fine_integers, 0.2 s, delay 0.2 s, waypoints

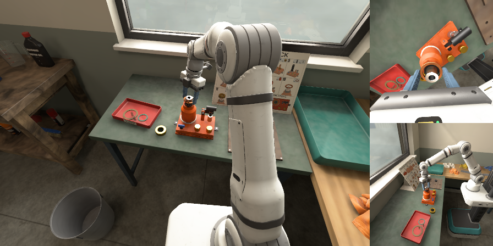R 609 180 167, -12 10 -99, -68 -73 0, 56. Base. Camera 2 156 684, 65 5 -75, 8 -100 0
60857,18006,16673,-28667,11247,2304,5627,0,0,0

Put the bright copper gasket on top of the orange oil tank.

60491,18325,16185,-28706,11231,2044,4465,-1,3,-2
